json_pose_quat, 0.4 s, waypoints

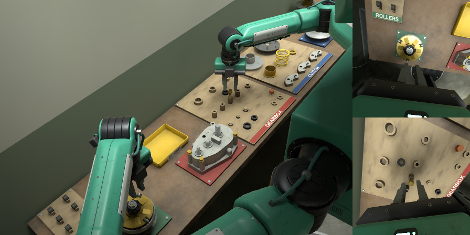R 555 -235 78, 0 0 -100, -87 -49 0, 29. L 438 359 175, 0 0 -100, -1 -100 0, 19. Base. Camera -32 628 880, 54 -51 -67, -75 -66 -10
{"right": {"position": [0.555, -0.235, 0.078], "rotation": [0.001, 0.864, -0.503, -0.001], "gripper": 0.029}, "left": {"position": [0.438, 0.359, 0.175], "rotation": [0.001, 1.000, -0.004, 0.002], "gripper": 0.019}, "base": [0.000, 0.000, 0.000]}

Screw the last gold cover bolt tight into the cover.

{"right": {"position": [0.554, -0.235, 0.067], "gripper": 0.000}}
